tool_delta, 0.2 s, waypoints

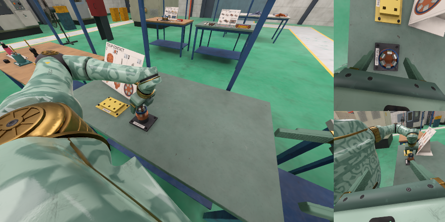R 218 197 65, -93 19 30, 30 -6 95, 110. L -134 388 406, -35 90 27, 61 0 79, 84. Camera 505, 0 72 69, 100 0 0

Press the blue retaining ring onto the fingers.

R500500500 L521497480500500500500
